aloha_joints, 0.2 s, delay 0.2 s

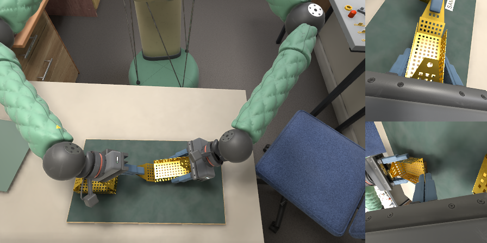R joints 74 37 -76 73 -63 65 -155, 950 -141 66, 1 72 -70, 0 -70 -72, 0. L joints 76 26 -84 70 121 -54 117, 949 -36 39, 0 -77 -64, -100 0 0, 58. Torso joints 566. Camera 1158 -60 723, -47 9 -88, 14 99 3
[1.324, 0.453, -1.473, 1.228, 2.110, -0.936, 2.051, 0.53, 1.285, 0.653, -1.333, 1.282, -1.108, 1.135, -2.704, 0.00, 0.566]

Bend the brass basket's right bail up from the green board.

[1.323, 0.452, -1.474, 1.227, 2.110, -0.937, 2.050, 0.51, 1.389, 0.628, -1.455, 1.303, -1.237, 1.179, -2.577, 0.00, 0.566]
